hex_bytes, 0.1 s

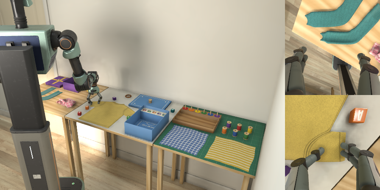R -390 1000 1896, 0 100 -1, -100 0 -7, 41, tips 0 -30 146, 12 28 147, -12 28 147. L -927 873 1963, 0 100 0, 100 0 3, 126, tips 0 75 145, 12 -74 147, -12 -74 147. Base. Camera 1819, 0 44 90, 100 0 0

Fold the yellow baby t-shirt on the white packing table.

800801810800800800ABD800800800800800800800800800800800800800800800000800800800800800800800800800800800800
